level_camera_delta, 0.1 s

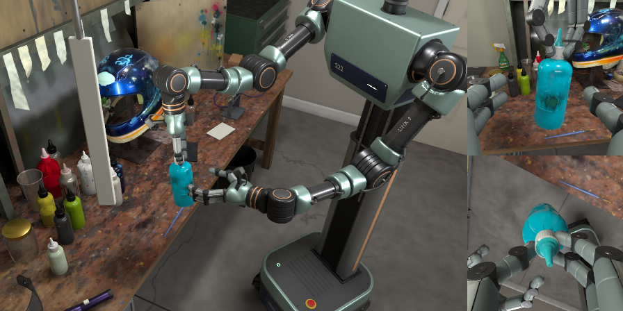R -98 737 909, 11 98 -13, -7 14 99, 13, tips 0 -16 144, 12 18 147, -12 11 145. L -27 764 844, -87 14 48, 49 5 87, 90, tips 0 54 146, 12 -52 147, -12 -53 146. Camera 1845, 5 62 78, 100 -7 0

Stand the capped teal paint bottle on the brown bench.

R492525544500509502487t500530483i500467482m500482492 L513498493500500500501t500500500i500500500m500500500
